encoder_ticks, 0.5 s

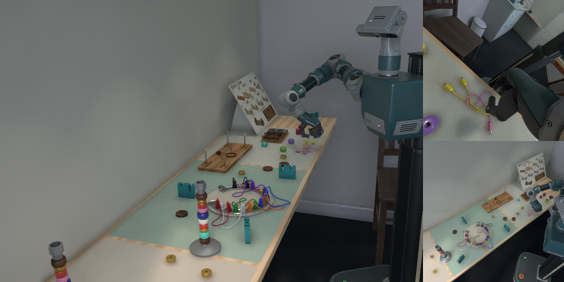R joints 60 104 -81 127 108 -97 -135, 184 -378 52, 0 -3 -100, -93 38 -1, 8, tips 18 31 106, 18 63 108, 6 43 74, -10 40 66, -22 39 60. Torso joints 625. Base. Camera 937 1401 699, -15 -94 -32, -98 18 -6
2731,3236,1132,3495,3279,943,508,8,18,31,106,18,63,108,6,43,74,-10,40,66,-22,39,60,625,0,0,2048

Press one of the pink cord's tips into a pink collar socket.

2718,3222,1136,3503,3234,918,520,4,18,34,105,19,59,106,6,44,74,-10,41,65,-21,39,59,625,0,0,2048
